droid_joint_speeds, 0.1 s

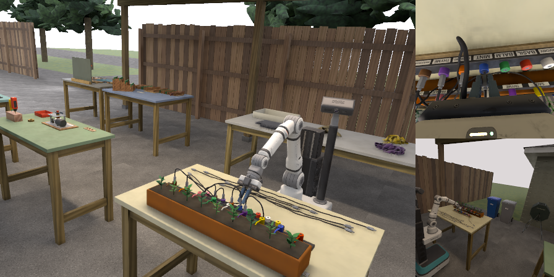R joints 0 13 107 3 21 -4, 667 0 79, 64 1 -77, -2 100 0, 14. Torso joints 307. Base. Camera 1868 740 816, -74 -61 -29, -65 76 6

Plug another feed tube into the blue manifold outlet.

[-0.01, 0.04, 0.07, 0.00, -0.12, 0.00, 1.00, -0.001, 0.000, 0.000, 0.00]
